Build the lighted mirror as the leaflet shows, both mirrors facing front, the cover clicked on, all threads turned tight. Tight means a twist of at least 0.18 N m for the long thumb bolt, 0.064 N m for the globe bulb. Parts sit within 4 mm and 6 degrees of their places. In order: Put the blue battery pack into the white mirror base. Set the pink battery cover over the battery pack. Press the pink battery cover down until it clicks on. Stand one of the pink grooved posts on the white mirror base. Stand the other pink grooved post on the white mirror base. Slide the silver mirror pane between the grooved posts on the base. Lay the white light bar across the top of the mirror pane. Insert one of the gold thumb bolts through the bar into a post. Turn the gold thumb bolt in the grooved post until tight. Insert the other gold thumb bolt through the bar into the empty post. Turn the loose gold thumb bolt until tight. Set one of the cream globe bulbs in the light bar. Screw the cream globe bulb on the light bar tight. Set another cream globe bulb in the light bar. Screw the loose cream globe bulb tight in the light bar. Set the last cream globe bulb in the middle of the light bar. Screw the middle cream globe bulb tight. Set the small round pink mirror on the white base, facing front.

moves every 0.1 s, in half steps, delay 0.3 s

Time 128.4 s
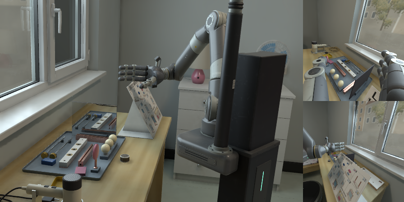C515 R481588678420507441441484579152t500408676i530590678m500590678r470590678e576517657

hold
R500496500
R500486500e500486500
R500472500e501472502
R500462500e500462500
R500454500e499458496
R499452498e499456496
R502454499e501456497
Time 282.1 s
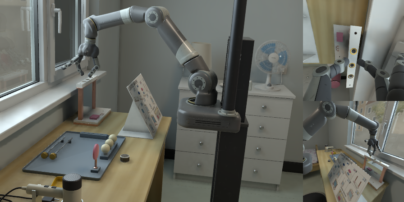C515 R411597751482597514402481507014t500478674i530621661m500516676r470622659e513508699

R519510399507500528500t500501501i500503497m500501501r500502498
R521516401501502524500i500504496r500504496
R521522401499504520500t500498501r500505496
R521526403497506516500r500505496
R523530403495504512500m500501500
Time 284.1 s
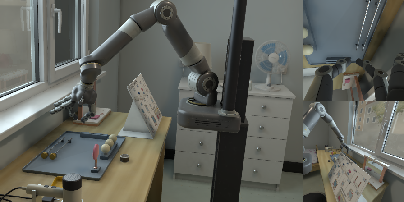C515 R422634647482592534402480500014t500480676i530622660m500517678r470623658e506514650

R464532428516510497500
R467524438514510501500
R469520446512508505500
R474514461510506506500
R481510471508504506500
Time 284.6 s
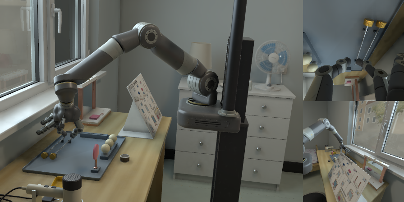C515 R413645626495588548401490507014t500480676i530622660m500517678r470623658e493540631

R489504483
R496500496502500502500
hold
hold
R500500500
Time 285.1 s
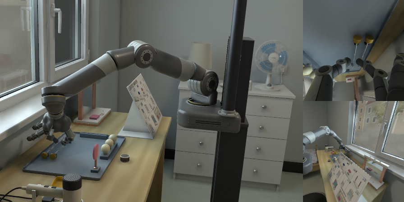C515 R407648617494584554401486510014t500480676i530622660m500517678r470623658e491551624

hold
hold
R492512502
R486526503
R484534503500498498500
R486536503
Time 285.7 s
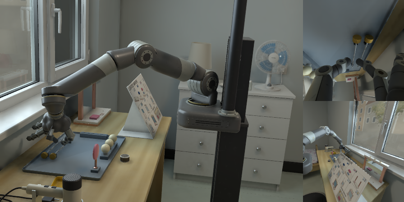C515 R407648617493584554402486510014t500480676i530622660m500517678r470623658e491552624

R492534504
R496530502
R500522500
R500516500
R500510500
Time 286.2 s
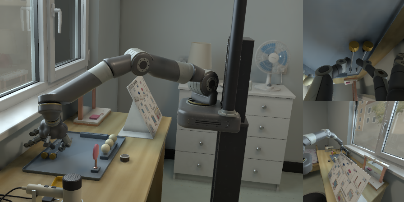C515 R404657618494584554401487509014t500480676i530622660m500517678r470623658e488561624

hold
hold
Rt500505500i500503497m500495500
R500500500500500502500
Rm500495500
Rt500505500m500495500
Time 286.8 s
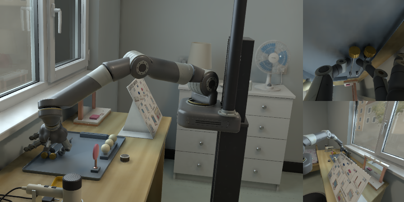C515 R404661618494584554401487509013t500481676i530622660m500517678r470623658e487562624

R500500500t500505500m500495500
Rt500499500m500495500
Rt500504498i500503497m500492496r500500499
Rt500510495i500499500m500484492r500497503
Rt500515493i500495504m500479489r500493505
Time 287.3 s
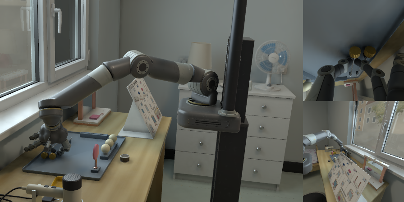C515 R404660618493584554401486509002t500486676i530621661m500511679r470623658e488561624

Ri500494505m500481490r500492506
R502498500i500495504m500480490r500492506
R506488502498498500500t500514494i500496503r500492505
R512476503496496498500r500492505
R524462507492494496500i500497502r500492505
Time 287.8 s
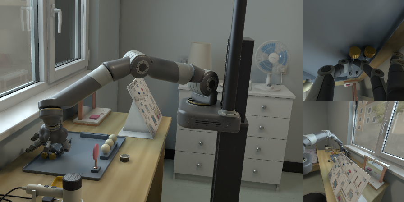C515 R404661618493584554401486509000t500486675i530613667m500509678r470615665e488561624

R533456514490492496500r500492505
R541446524484492493500r500492504
R546438532480494493500
R542426544476500495500i500499501
R537418552472506497500r500496502
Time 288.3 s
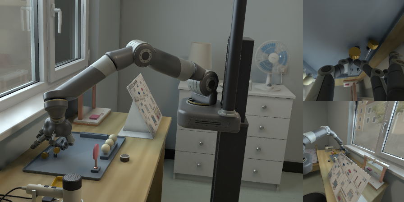C515 R410652620492587548401489504000t500487675i530608670m500509678r470602673e492542630

R525416559472512499500
R513416567472518501500
R503418568472524501500
R496418572474526501500
R490422574476524503500
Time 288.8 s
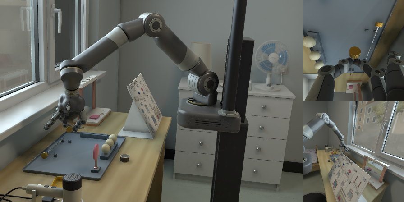C515 R420632633495596526401492510000t500487675i530606672m500509678r470595676e504515652

R488426574476524505500
R486428577478524505500
R484428579480524507500
R482432577480522509500
R482434579479520511500
